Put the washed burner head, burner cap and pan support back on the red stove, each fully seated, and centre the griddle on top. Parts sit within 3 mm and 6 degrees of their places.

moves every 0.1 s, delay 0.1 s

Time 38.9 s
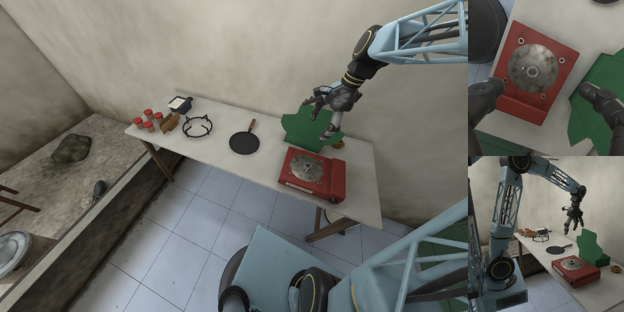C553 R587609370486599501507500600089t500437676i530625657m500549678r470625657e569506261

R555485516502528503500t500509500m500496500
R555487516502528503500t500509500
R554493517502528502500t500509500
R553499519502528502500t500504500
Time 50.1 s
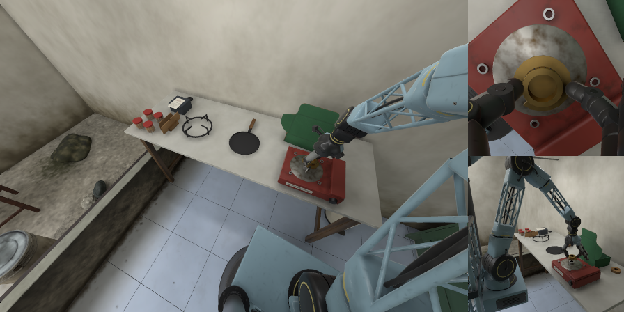C553 R595655359496598517590496544051t500460675i530603673m500535679r470606672e565509270

R499507499
R499506500501500500500
R499506500
R500506499
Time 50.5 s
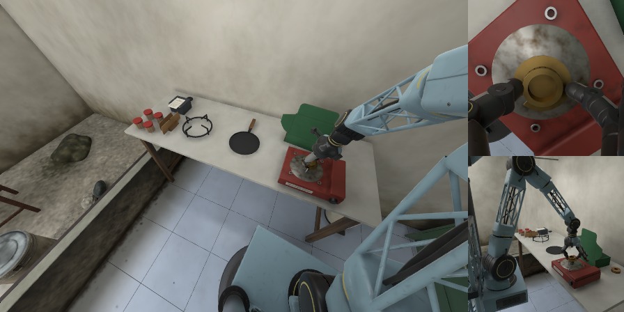C553 R595658360496598518589496544051t500460675i530603673m500535679r470606672e566509271

R500507499
R500508500
R500507500
R500506500
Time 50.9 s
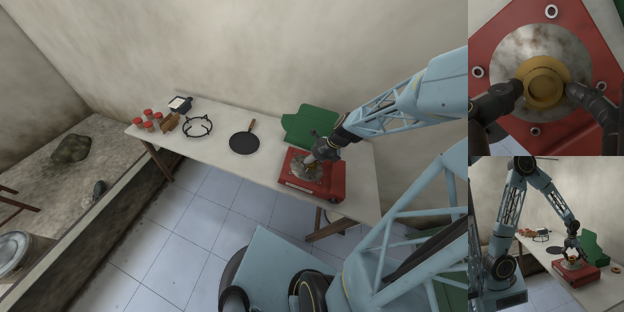C553 R595660359496598518589496544051t500461675i530603673m500535679r470606672e566510273

R500506500
R500506500
R500505499
R500500500
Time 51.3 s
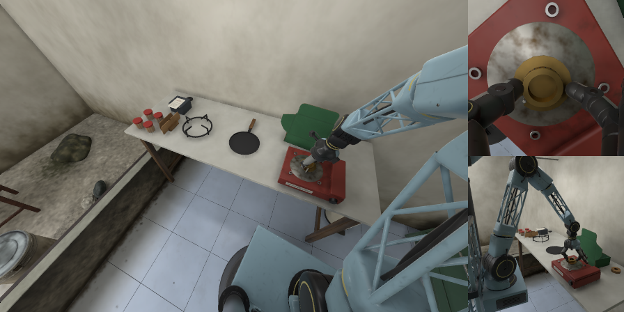C553 R595662359496598518589496544051t500461675i530603673m500535679r470606672e567510275

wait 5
Rt500531490r500502498
R500501500t500527492i500509494m500458482r500504497
Rt500512497i500508495m500480493r500506496
Rt500496500i500515490m500504499r500514490
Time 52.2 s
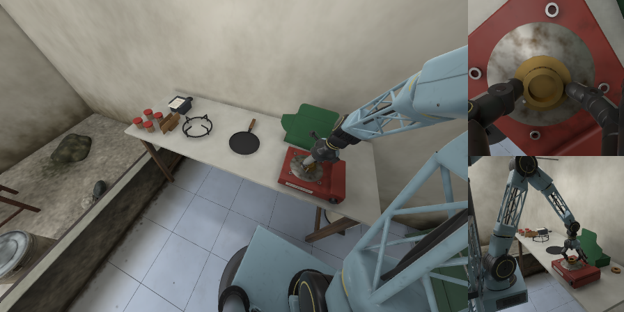C553 R595662359496598518590496544051t500461675i530604673m500535679r470604673e567510275

Rt500491501i500519485m500511500r500521484
Rt500489501i500514488m500513500r500516487
Rt500489501i500509492m500511500
Rt500491500i500504496m500504499
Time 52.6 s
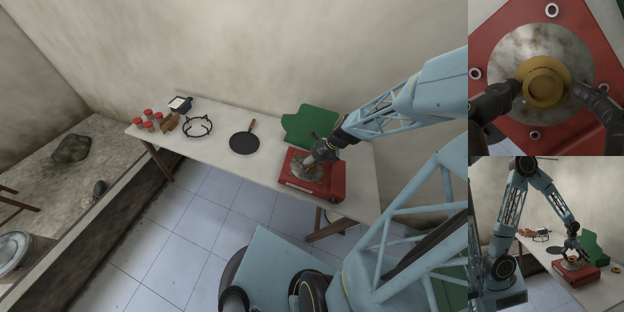C553 R595662359496598518590496544064t500455676i530621660m500543678r470620661e567510275

Rt500495500i500505496
Rt500501500m500499500r500503497
R500500500t500503500
R500491500i500501499
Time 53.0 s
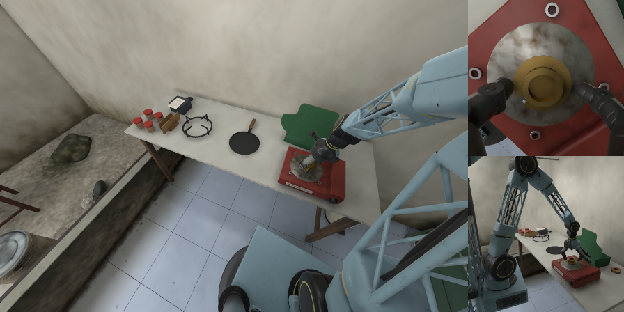C553 R595662359496598518590496544076t500448676i530624658m500547678r470623659e567510275

R500477500
R500461499
R500451499
R500450500
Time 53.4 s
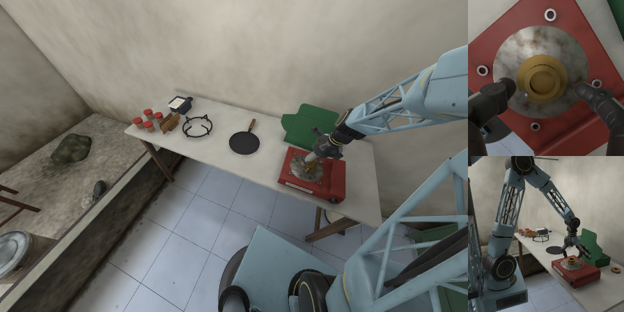C553 R595654359496598518590496544073t500450676i530625657m500547678r470622659e565508268

R500456501
R501471500
R501487500
R500498500
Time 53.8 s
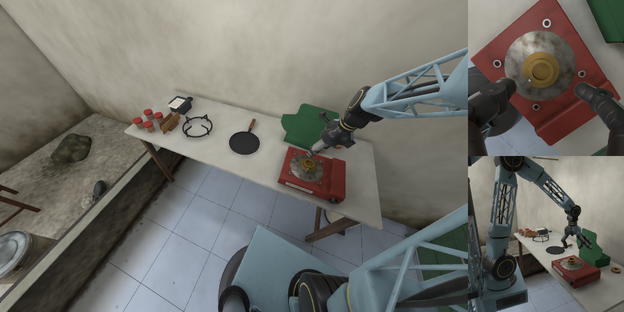C553 R595636359496598518590495544072t500451676i530625657m500547678r470622659e563505257

hold
hold
hold
B500500504
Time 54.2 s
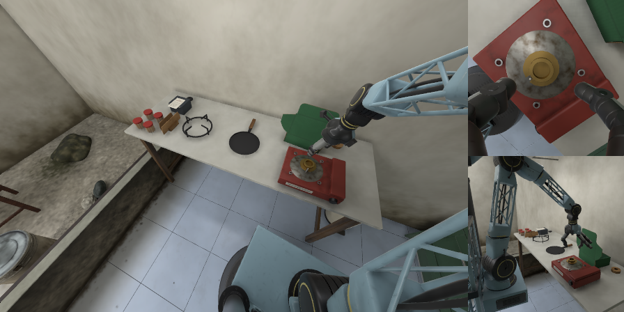C553 R595635359496598518590496544072t500451676i530625657m500547678r470622659e563505256

B500500510
B500500518
B500500525
R499501500 B500500533
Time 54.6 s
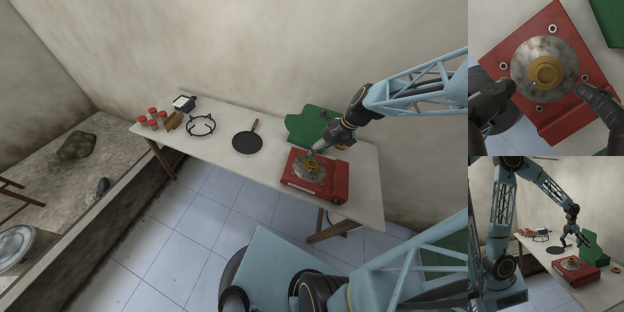C553 R595635359496598518589496544072t500451676i530625657m500547678r470622659e564505256

B500500540
B500500546
B500500552
B500500558
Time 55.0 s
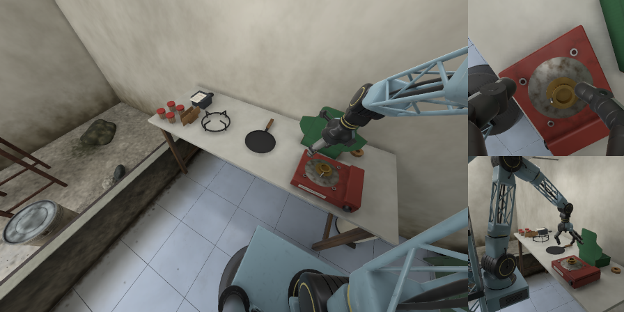C553 R595635359496598518590496544072t500451676i530625657m500547678r470622659e564505256

R499501500 B500500564
B500500568
B500500573
B500500576
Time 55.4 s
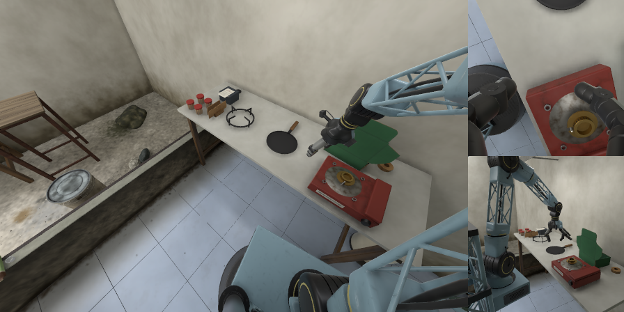C553 R594635359496598518589496544072t500451676i530625657m500547678r470622659e564505256

B500500580
B500500582
R499501500 B500500585
B500500586
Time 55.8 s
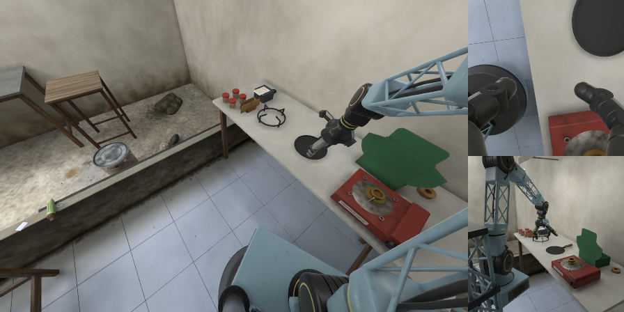C553 R594635359496598518590496544072t500451676i530625657m500547678r470622659e564505256

B500500587
B500500587
B500500586
B500500585
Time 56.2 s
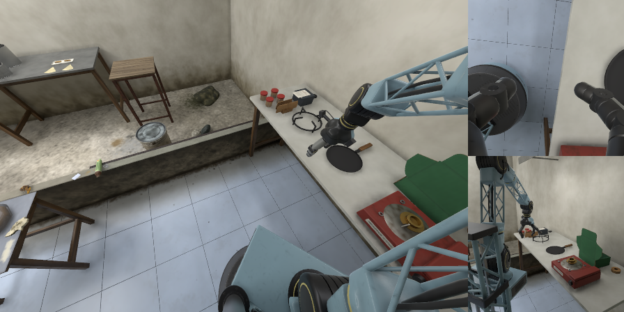C553 R594635359496598518589496544072t500451676i530625657m500547678r470622659e564505256

B500500583
B500500581
B500500578
R501501500 B500500574
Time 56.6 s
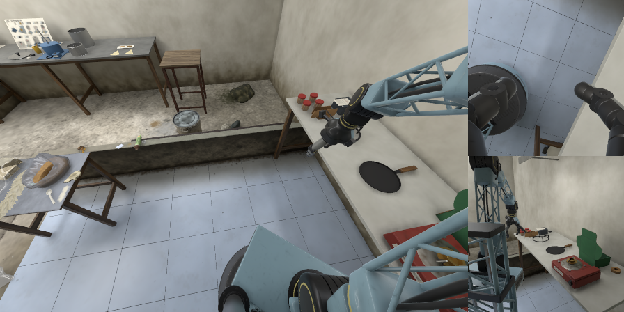C553 R594635359496598518590496544072t500451676i530625657m500547678r470622659e564505256

B500500570
B500500565
B500500560
B500500554
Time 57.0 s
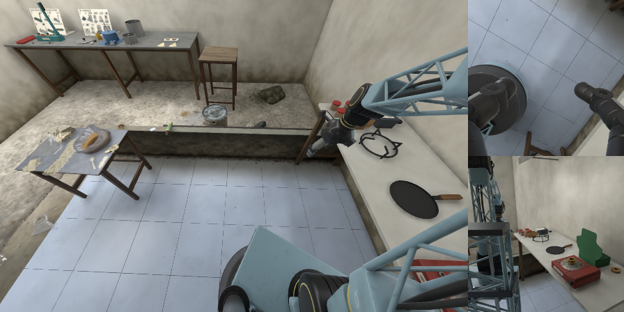C553 R594635359496598518590496544072t500451676i530625657m500547678r470622659e564505256

B500500548
R501501500 B500500541
B500500534
B500500527
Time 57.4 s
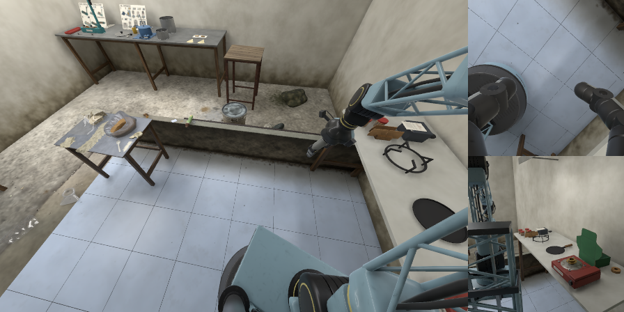C553 R594635359496598518589496544072t500451676i530625657m500547678r470622659e563505257

R501501499 B500500521
B500500513
hold
R501500500 B505500501
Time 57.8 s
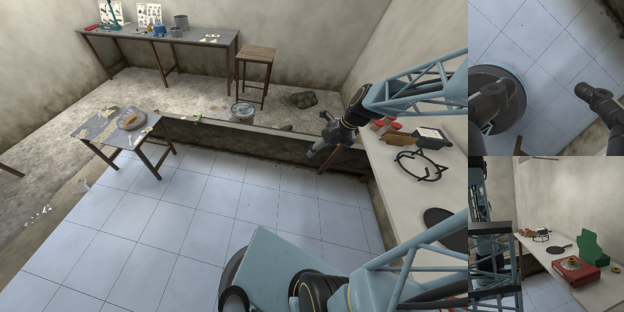C553 R595635359496598518590496544072t500451676i530625657m500547678r470622659e563505256

B514500500
B525500500
B534500500
B543500500
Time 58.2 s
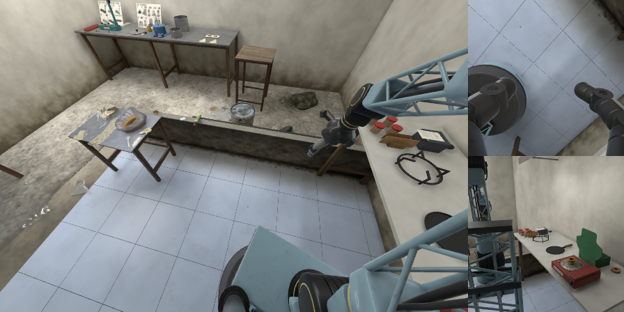C553 R595635359496598518590496544072t500451676i530625657m500547678r470622659e562505255

B552500500
B560500500
B566500500
B570500501
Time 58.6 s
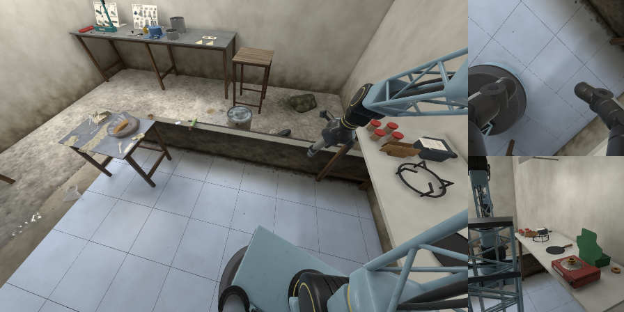C553 R595635359496598518590496544072t500451676i530625657m500547678r470622659e562505253

B573500501
B575500501
B575500500
B573500501
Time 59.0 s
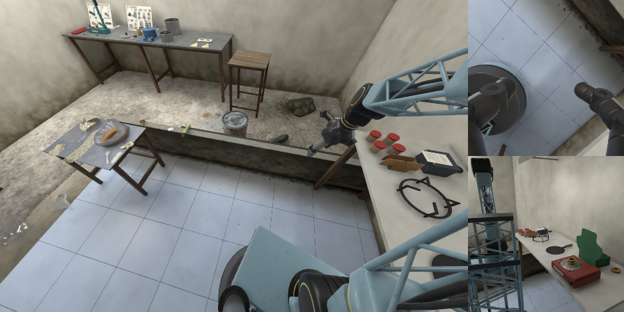C553 R595635359496598518590496544072t500451676i530625657m500547678r470622659e561505253

B570500501
B566500501
B560500500
B552500500
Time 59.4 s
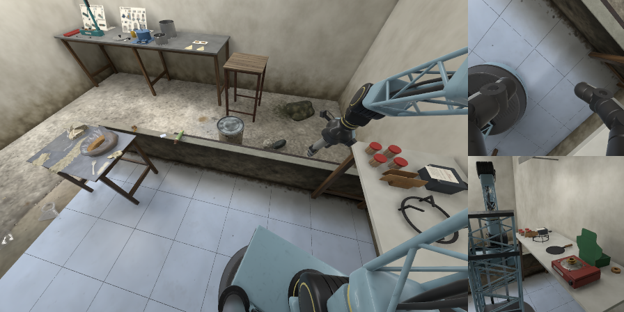C553 R595635359496598518589496544072t500451676i530625657m500547678r470622659e562505254

B543500500
R500501499 B534500500
B524500500
B513500500
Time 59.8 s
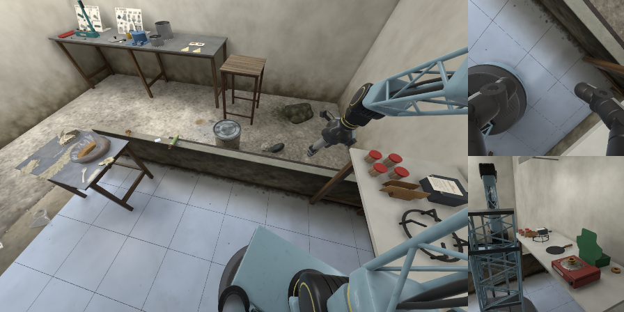C553 R595635359496598518589496544072t500451676i530625657m500547678r470622659e562505255

B504500498
B500500492
B500500482
B500500472
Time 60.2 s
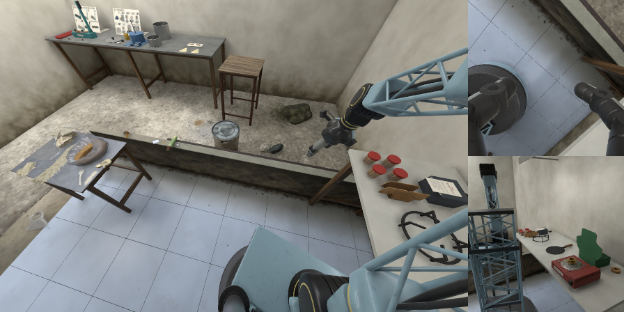C553 R595635359496598518590496544072t500451676i530625657m500547678r470622659e563505257

R501501500 B500500462
B499500454
B499500446
R501501499 B500500438
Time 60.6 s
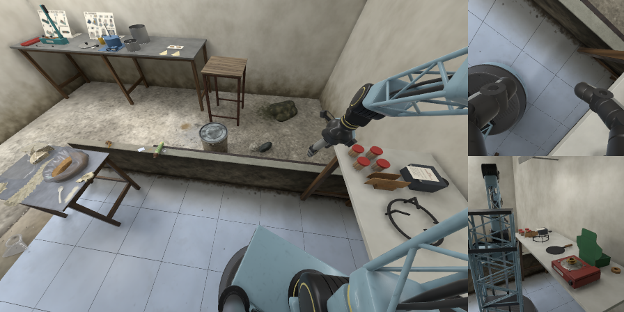C553 R595635359496598518590496544072t500451676i530625657m500547678r470622659e563505257

R501501499500501500500 B500500432
B500500426
B500500422
B500500419
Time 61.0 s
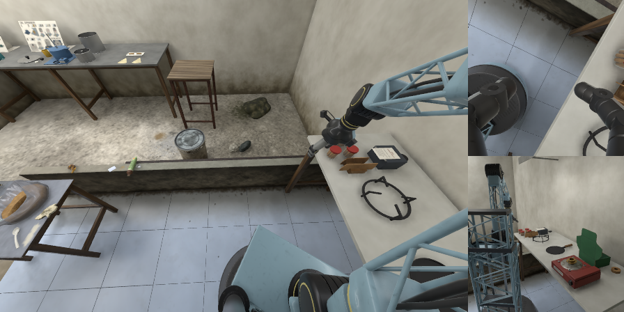C553 R595635359496598518590496544072t500451676i530625657m500547678r470622659e562505257

R501501500 B500500418
B500500417
B500500417
B500500419
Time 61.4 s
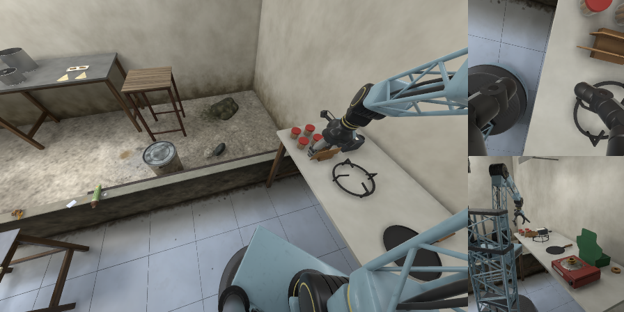C553 R595635359496598518590496544072t500451676i530625657m500547678r470622659e562505257

B500500422
B500500426
B500500431
B500500438
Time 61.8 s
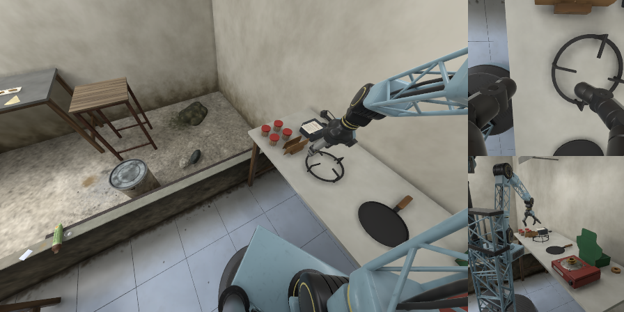C553 R595635359496598518590496544072t500451676i530625657m500547678r470622659e562505257

B500500446
R499501500 B500500454
B500500462
B500500472
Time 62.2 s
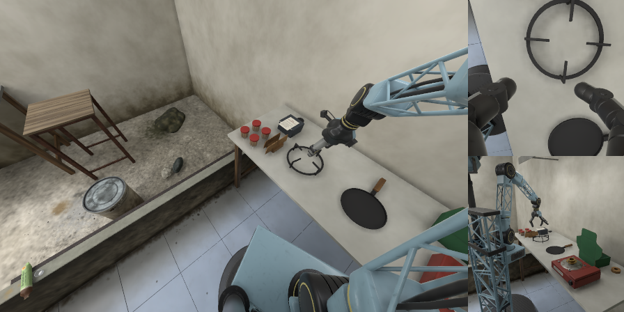C553 R595635359496598518590496544072t500451676i530625657m500547678r470622659e563505257

B500500482
R499501500 B500500492
R498501501500499500500
hold
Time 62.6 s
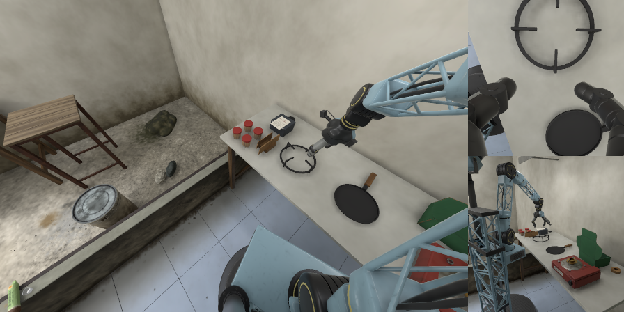C553 R595635359496598518590496544072t500451676i530625657m500547678r470622659e563505256

R500501500
hold
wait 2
R501503515500504500500
R502505531501508501500
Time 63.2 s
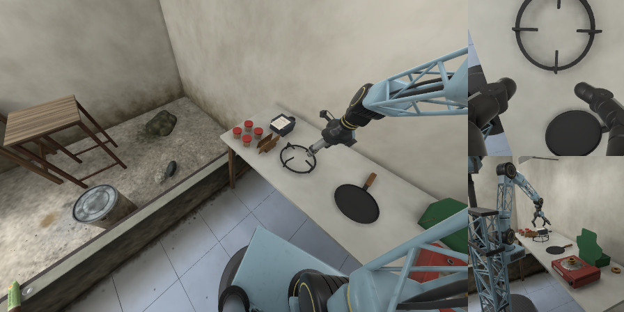C553 R595635359496598518589496544072t500451676i530625657m500547678r470622659e563505256

R503508550501512501500
R503508559501515501500
R501508565502517500500
R499509568502518500500
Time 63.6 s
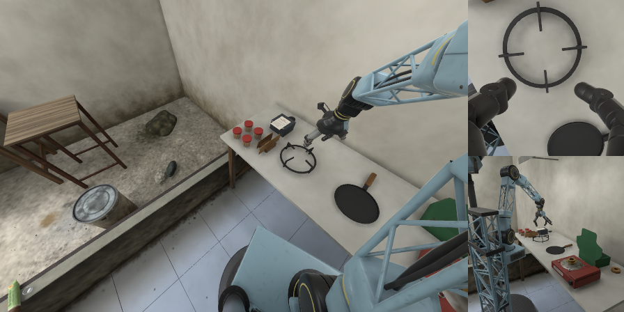C553 R596637376497598519595497530072t500451676i530625657m500547678r470622659e564509272

R497509568503518500500
R495509569503517501500e499525549
R492509568503517500500e501527547
R493509568503517500500e502529546
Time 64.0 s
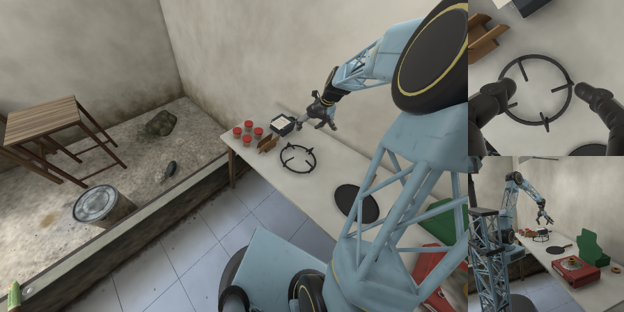C553 R595640404501598521600497506072t500451676i530625657m500547678r470622659e562518293

R493509568503518500500e497533547
R497509569503518500500e497537548
R502509567503517500500e497541548
R507508565503516500500e506544545
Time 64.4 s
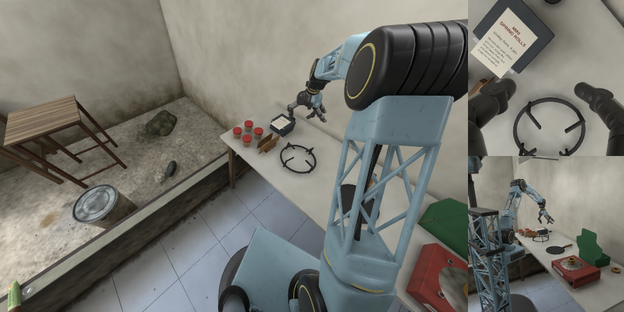C553 R593644431507597521598497481072t500451676i530625657m500547678r470622659e562532313

R512508560503516500500e517545540
R518508556503515499500e518548537
R520515550503514499500
R517530544503513499500
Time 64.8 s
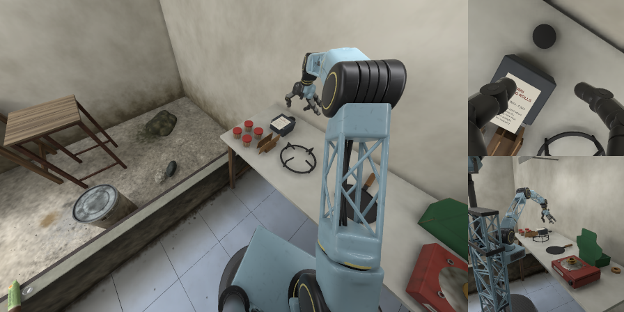C553 R597646455512597521592498460072t500451676i530625657m500547678r470622659e567551331

R514545535503512500500e512551530
R509555521503509500500e510539520
R505553509502506500500e504526512
R501544502502503499500e498515507
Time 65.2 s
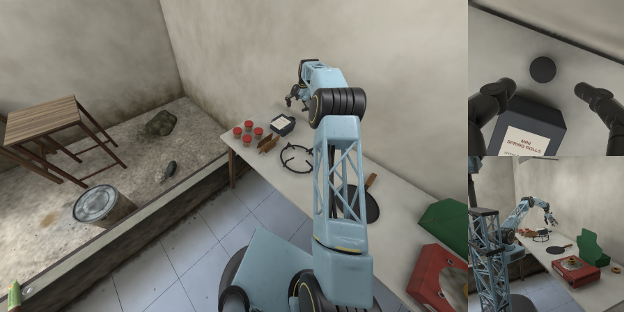C553 R603662469515597521584498446072t500451676i530625657m500547678r470622659e571573343

R500530501502502499500
R501516499
hold
R500500500
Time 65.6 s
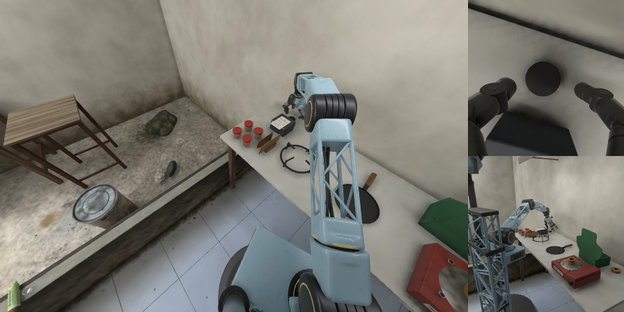C553 R603675470517596522582499443072t500451676i530625657m500547678r470622659e570577346

hold
hold
R500503500
R501505500
R501507501
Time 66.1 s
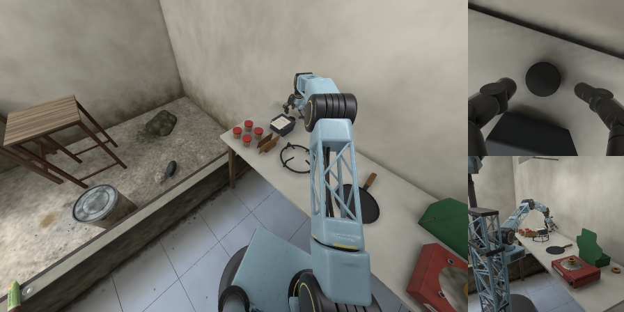C553 R603675470517596522582499443072t500451676i530625657m500547678r470622659e570577346

R501507501
R500507501
R500507500
R501507500
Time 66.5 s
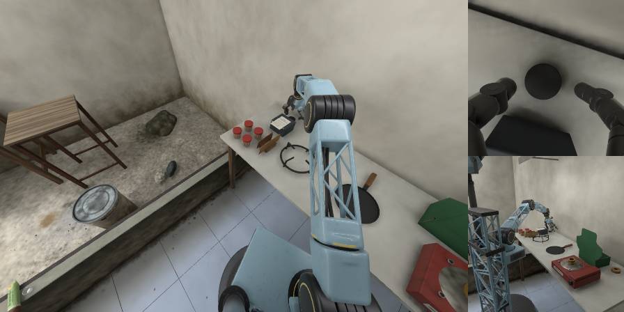C553 R603677471517596522582499443072t500451676i530625657m500547678r470622659e570579346

R501507500
R501507501
R500507500
R500507500
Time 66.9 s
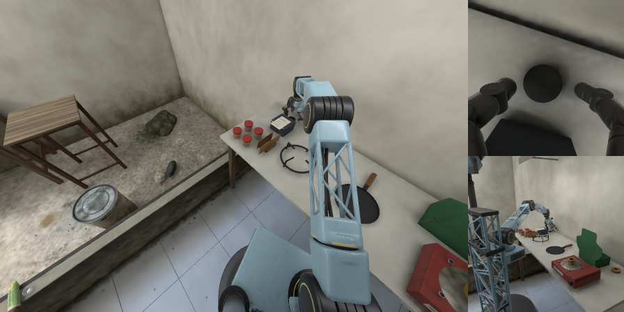C553 R604680471517596522582499443072t500451676i530625657m500547678r470622659e570580347

R500507500
R500507500
R500507500
R500507500
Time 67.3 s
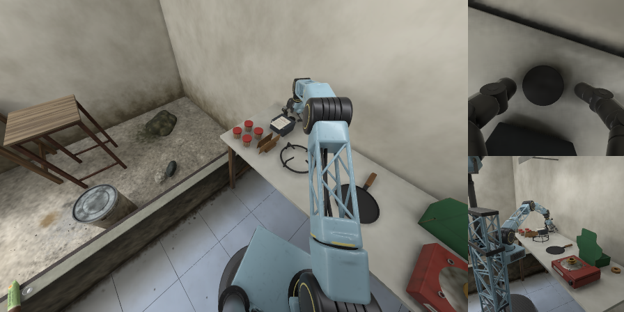C553 R604682471517596522582499443072t500451676i530625657m500547678r470622659e571581347

R500507500
R500507499
R500501500
hold
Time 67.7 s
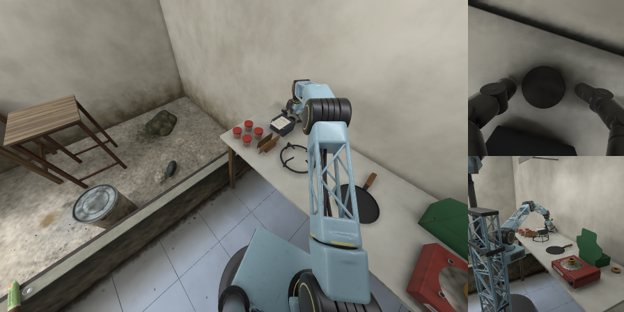C553 R604684471517596522582499443072t500451676i530625657m500547678r470622659e571582348

R501501500t500501500
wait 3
Rr500503497
R500501499t500504500m500496500
Rt500505500m500495500
